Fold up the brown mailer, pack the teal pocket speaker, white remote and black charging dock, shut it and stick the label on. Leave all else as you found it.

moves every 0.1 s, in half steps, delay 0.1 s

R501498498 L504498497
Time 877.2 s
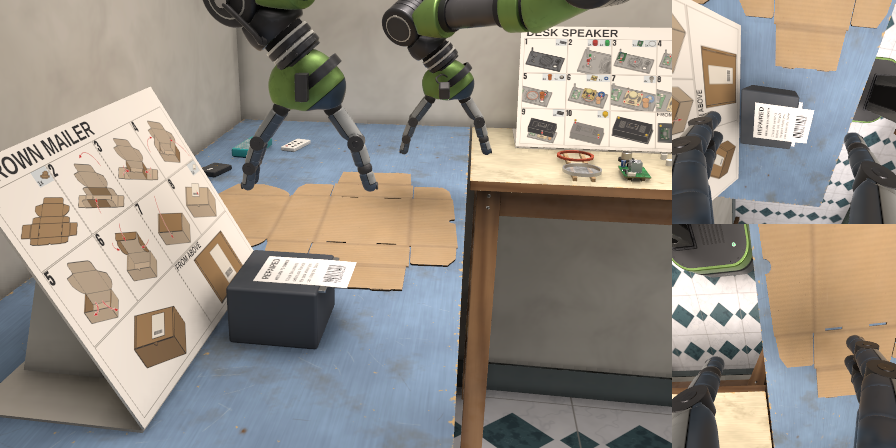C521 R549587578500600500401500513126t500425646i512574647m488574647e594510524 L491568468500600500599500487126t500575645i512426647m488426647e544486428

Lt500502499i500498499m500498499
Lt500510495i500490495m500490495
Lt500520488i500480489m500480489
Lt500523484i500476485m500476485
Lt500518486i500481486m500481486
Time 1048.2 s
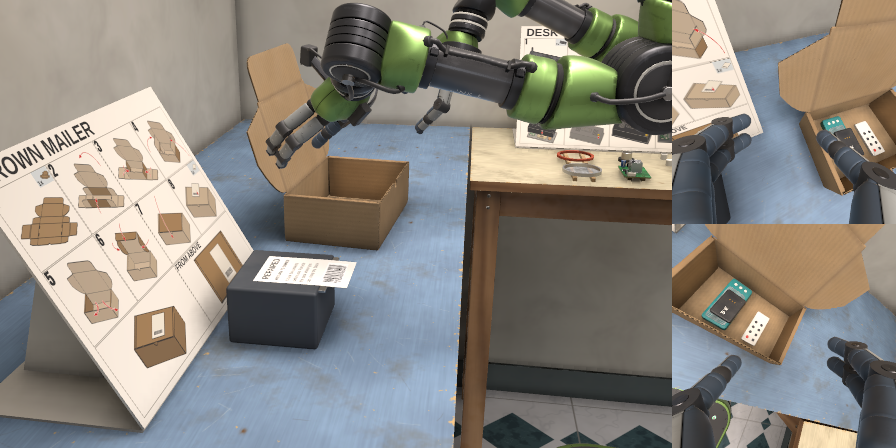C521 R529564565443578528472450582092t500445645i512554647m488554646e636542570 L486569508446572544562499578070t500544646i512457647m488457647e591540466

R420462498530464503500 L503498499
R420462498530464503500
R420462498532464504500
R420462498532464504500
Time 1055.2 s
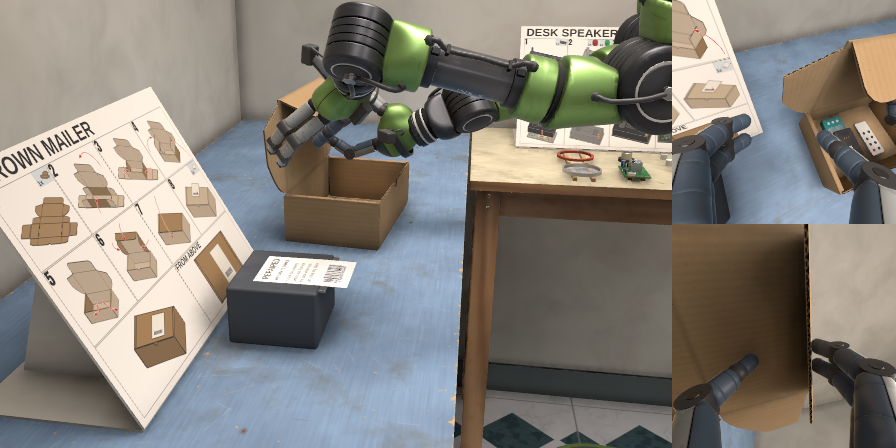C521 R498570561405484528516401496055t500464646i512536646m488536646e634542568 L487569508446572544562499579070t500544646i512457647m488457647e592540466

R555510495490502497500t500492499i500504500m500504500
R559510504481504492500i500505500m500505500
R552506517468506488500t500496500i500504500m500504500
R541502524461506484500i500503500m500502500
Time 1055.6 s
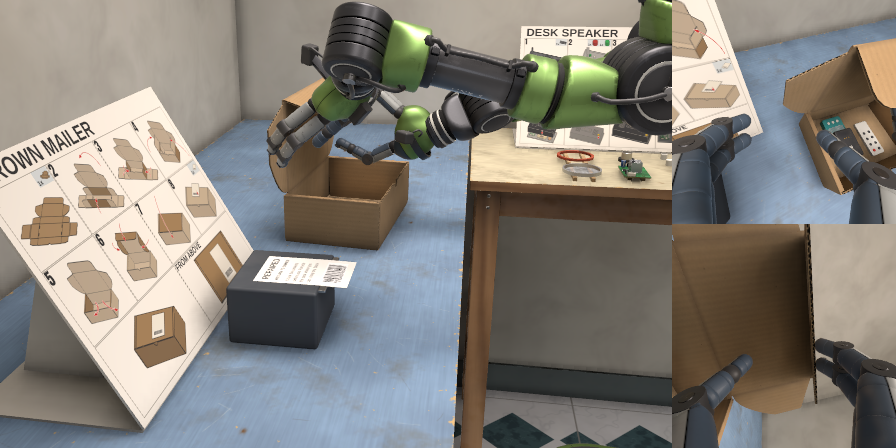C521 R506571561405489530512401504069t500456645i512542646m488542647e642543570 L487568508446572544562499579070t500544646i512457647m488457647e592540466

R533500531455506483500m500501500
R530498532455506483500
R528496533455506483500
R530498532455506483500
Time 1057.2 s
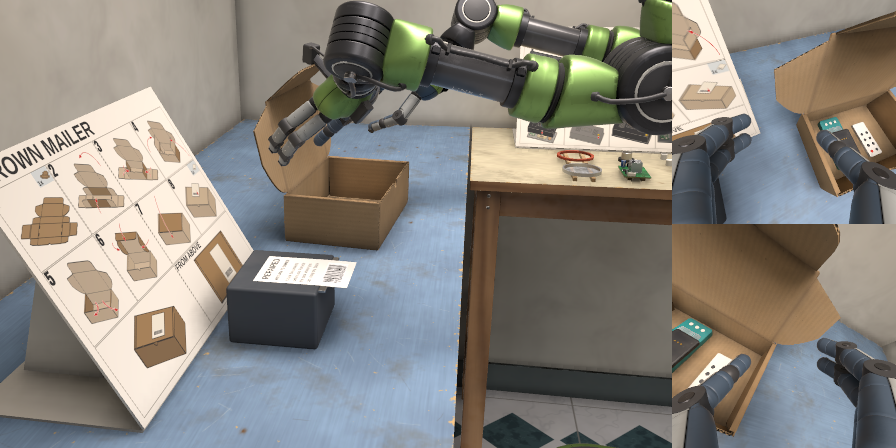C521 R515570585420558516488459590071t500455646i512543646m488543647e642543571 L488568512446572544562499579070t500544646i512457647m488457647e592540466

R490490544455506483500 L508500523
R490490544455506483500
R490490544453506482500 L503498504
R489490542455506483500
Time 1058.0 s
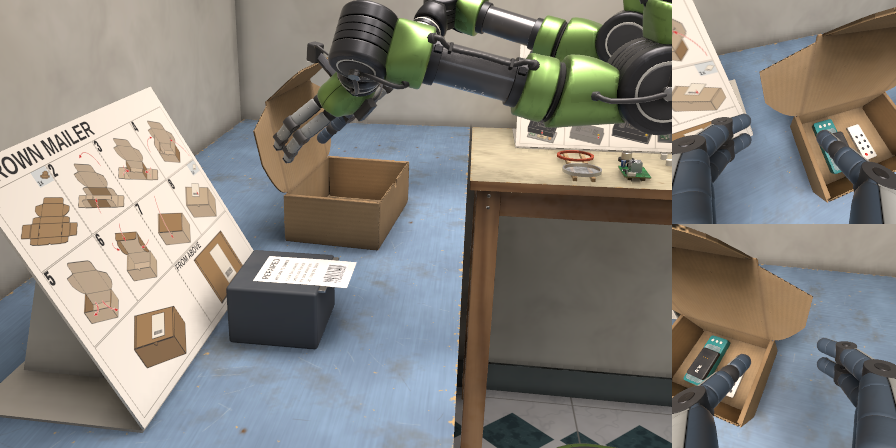C521 R512569596431572493491501600071t500455646i512543646m488543647e627541580 L488569514446572543561499579070t500544646i512457647m488457647e593540467

hold
hold
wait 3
R501498498
hold
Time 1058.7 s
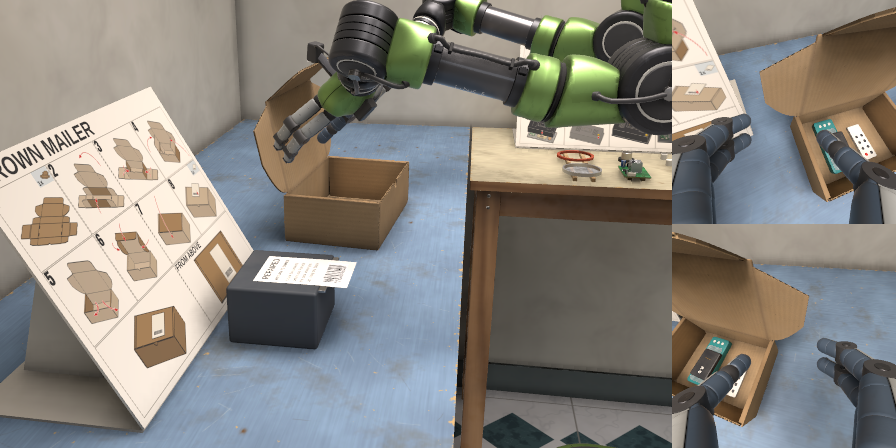C521 R512568596431572493491501600071t500455646i512543646m488543647e626540580 L488569514446572543561499579070t500544646i512457647m488457647e593540467

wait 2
R491500500499500497500 L491498504499500497500
R478500502498500495500 L481498510498500495500
R460500503498500490500 L464500517498500490500
R445502505496500486500 L452502522498500487500
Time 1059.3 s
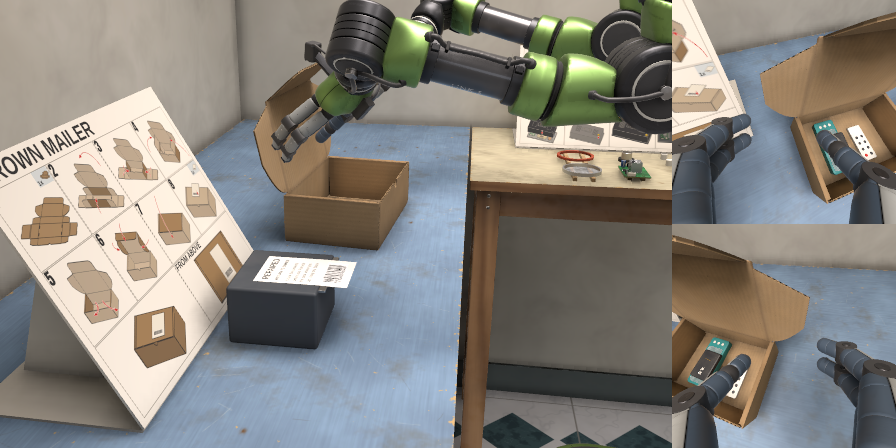C521 R510569596432573492491502600071t500455646i512543646m488543647e623540581 L487569515447573543561498579070t500544646i512457647m488457647e589539468

R435500506495500484500 L441502525497500485500
R433500507495500484500 L439500529495500484500
R433500507495500484500 L439500529495500484500
R437500503497500485500 L444500529494500486500
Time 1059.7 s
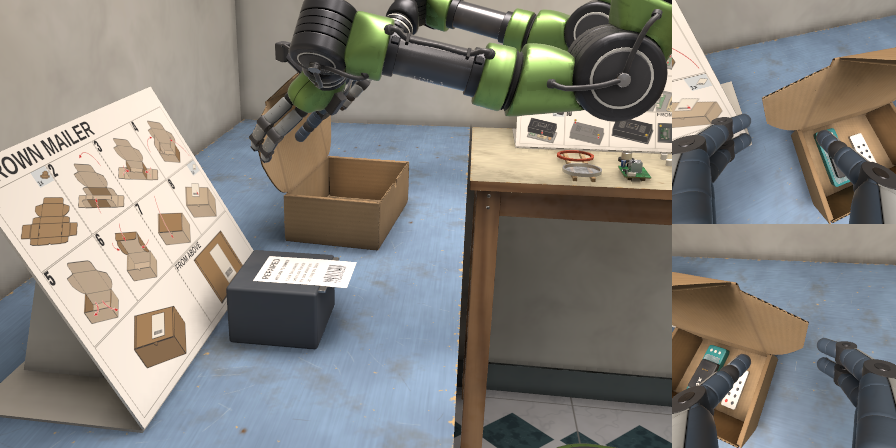C521 R500569597439578490491505599071t500455646i512543646m488543647e610535586 L477569519454578541561494579070t500544646i512457647m488457647e576535470

R450498483 L466498538497500489500
R468498462500502496500t500503500i500498500m500498500 L492498548498498495500
R488496459503512499500t500504500i500497500m500497500 L512496541497488501500t500496500i500503500m500503500
R506494467504524500500t500503500i500497500m500497500 L521494525495476504500t500497500
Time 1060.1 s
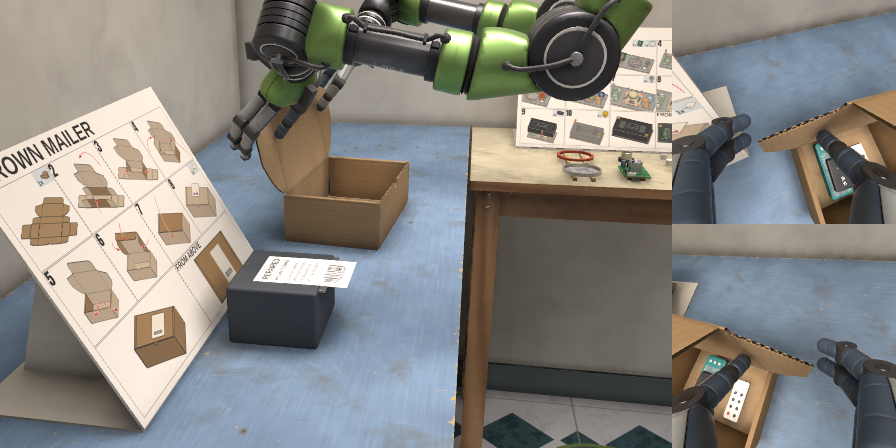C521 R491570594443582491493507600067t500457646i512542646m488542647e603532586 L472570527458582539559493580069t500544646i512457647m488458647e570532474

R517492482507536499500t500502500 L525492509493464505500t500500499i500500499m500500499
R521492486509542500500t500507499i500495500m500494500 L524492502493458505500t500496499i500503499m500503499
R520492488509546500500t500512498i500491499m500490499 L523492499493454505500t500492499i500506499m500508499
R518494487511548501500t500513498i500490499m500489499 L522492501493452505500t500487498i500510499m500512499
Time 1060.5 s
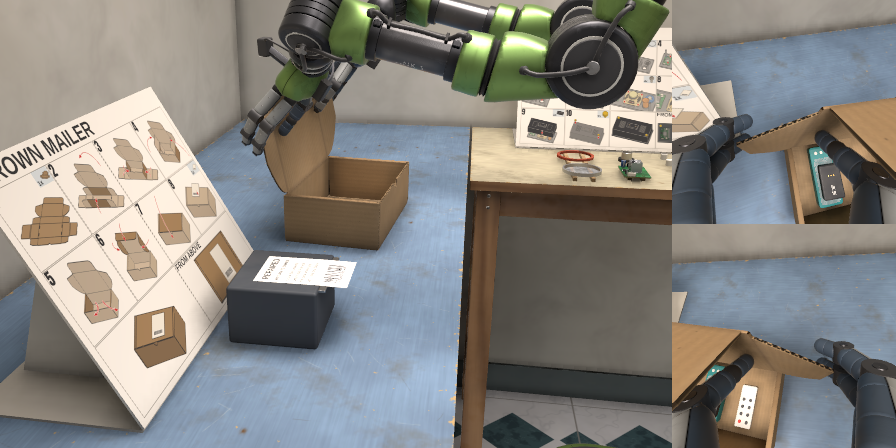C521 R494569592443582504511503599061t500461645i512538646m488541647e610536581 L475569528450582527544497590065t500541645i512460646m488458646e579536474

R518492487510548503500t500513498i500489499m500486498 L523492503493452505500t500489498
R517492484510546503500t500511498i500490499m500486498 L525492504494456506500t500488498i500510499m500514498
R519490481505534503500t500509499i500491499m500486499 L528492506497466505500t500490498i500510499m500514498
R523492478504520502500t500508499i500492499m500487499 L530492507498480504500t500492499i500509499m500514498
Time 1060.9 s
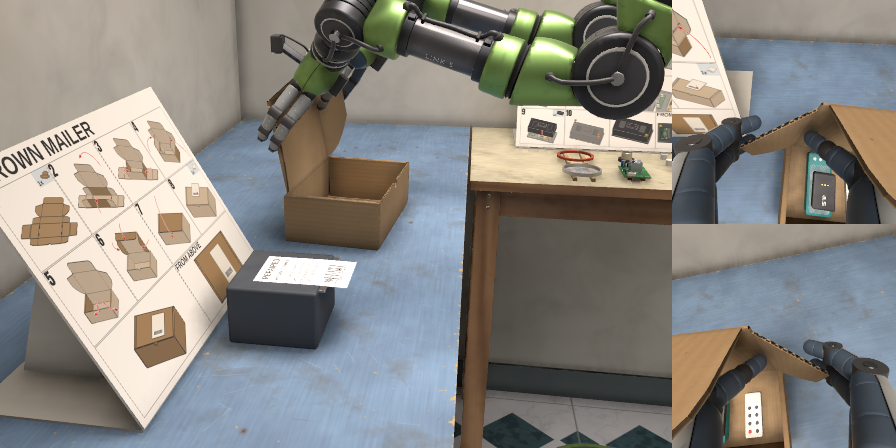C521 R497568590447581524539498592032t500478643i512524645m488529645e617538576 L479568527442581509517502598037t500525643i512473645m488469645e587538475

R524490476501504503500t500506499i500493499m500489499 L530490507499496502500t500493499i500508499m500512499
R525492475499492502500t500494503i500503502m500501501 L532492508502508501500t500494500i500506500m500511499
R520492475497484501500i500504502m500500501 L530492512502514501500t500494500i500506500m500510499
R519494474497482501500t500494503m500501501 L529494513503518499500t500497500i500503500m500508499
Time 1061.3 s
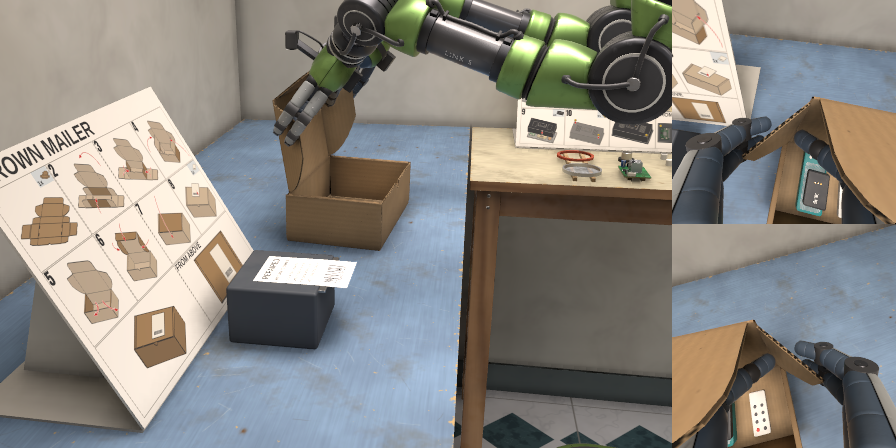C521 R500567587446580525539498592028t500479644i512522646m488527647e621539575 L483567528442581509517502599023t500518642i512480644m488476645e591539474

R513494475497482501500t500502500i500498500m500495499 L526494514503518499500t500498500i500503500m500508499
R510494476497482501500t500508498i500494499m500491498 L521492516503520499500t500501501i500501500m500506499
R507494479497482501500t500512496i500491498m500487497 L518494514503518499500t500499500i500501500m500507498
R505494482497482501500t500507497i500494498m500489497 L511494513504518500500t500501500i500499500m500506498
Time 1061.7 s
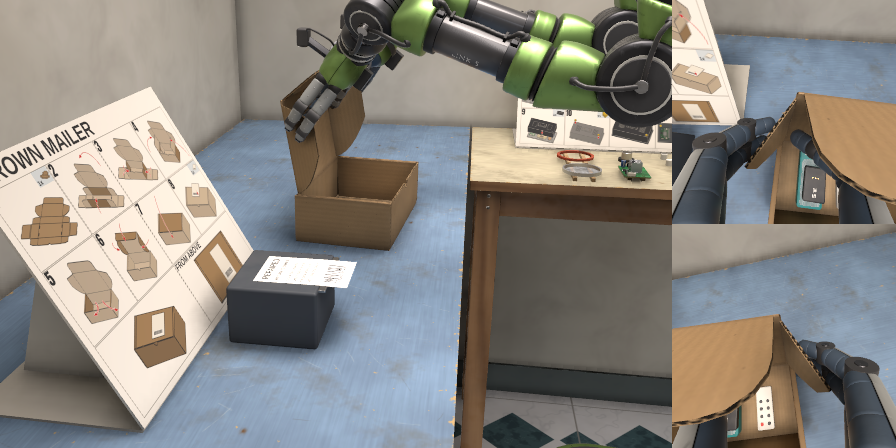C521 R502566583443581518530500596027t500480644i512521646m488528647e622540575 L486566531443581515527500596019t500516642i512483644m488477646e592540474

R498496490498488504500t500505498i500494498m500490497 L504496509504512502500t500499500i500501500m500507498
R496498495500496504500t500500501i500496499m500495499 L497498505503504504500t500501500i500501500m500505499
R493500501502502505500t500501500i500495498m500495499 L494500503502498505500t500499500i500502500m500506499
R493500501502504505500t500499501i500496499m500498500 L492500502501496507500t500501500i500501500m500504499
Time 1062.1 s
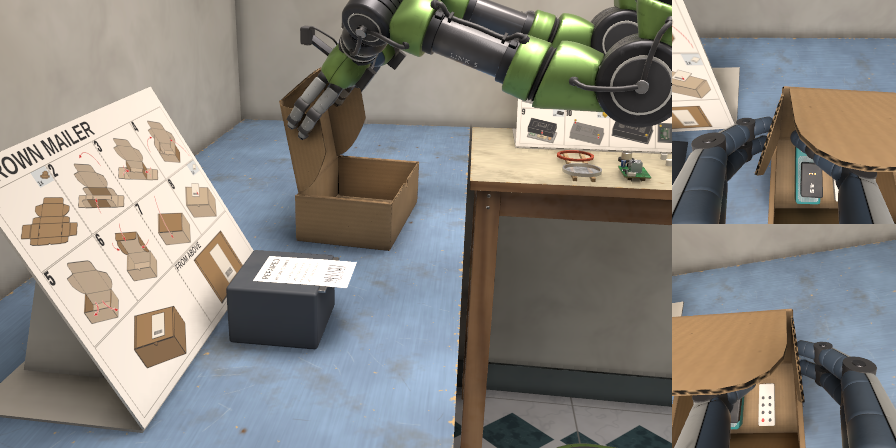C521 R501566581441579514525501597017t500486642i512520646m488520645e622540575 L487566532443580520531499595019t500516642i512482645m488479646e592540473

R492500502503504506500t500501499i500495498m500496499 L492500502502496508500t500499499i500502499m500506498
R492498502502504508500t500499500i500497499m500498499 L492500502502496508500t500501501i500501500m500504499
R491500504502504508500t500501500i500495499m500496499 L490500502502496508500t500499500i500502499m500505499
R492500502502504508500t500502500m500496499 L491500500501496507500t500498500i500503499m500506499
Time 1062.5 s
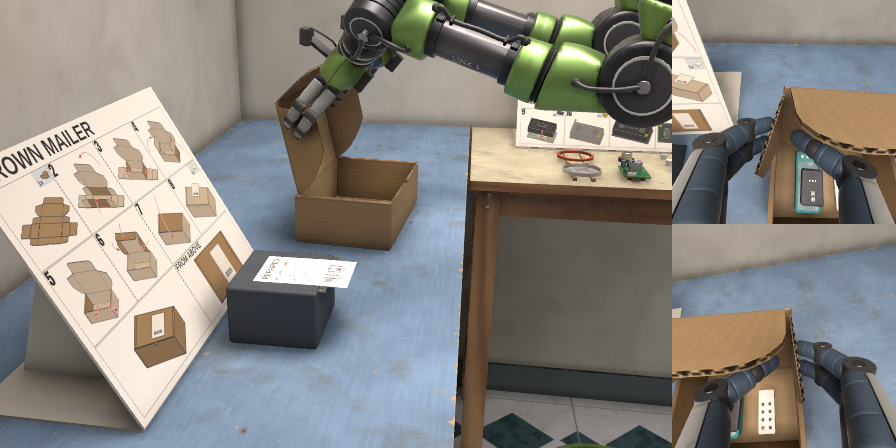C521 R500566582439577517526500596016t500486642i512519645m488520645e622540575 L485566532439577519529500596018t500516642i512482645m488480645e593540473

R495500502t500505499i500492498m500493499 Lt500494498i500506498m500509498
R497498501t500505499i500491498m500492499 L497500501i500506499m500509498
Rt500505499 Lt500495499
Rt500504499i500492498m500493498 Li500505499m500508498
